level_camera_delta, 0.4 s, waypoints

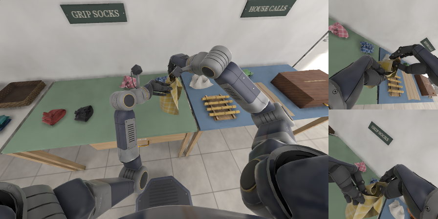R 39 311 455, -22 92 34, -44 -40 81, 3, tips 16 39 123, 22 57 126, 4 56 125, -14 61 123, -30 62 111. L 25 348 403, 93 30 21, 29 -23 -93, 0, tips 12 -44 124, 21 -49 125, 4 -51 126, -13 -47 122, -28 -49 109. Base. Camera 1492, 0 79 61, 100 0 0

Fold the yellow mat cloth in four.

R524499499492501503542t499478502i499519500m500520500r501515498l503517498 L473487504514509521500t507468484i498519491m500509495r500500500l500500500 B500500500
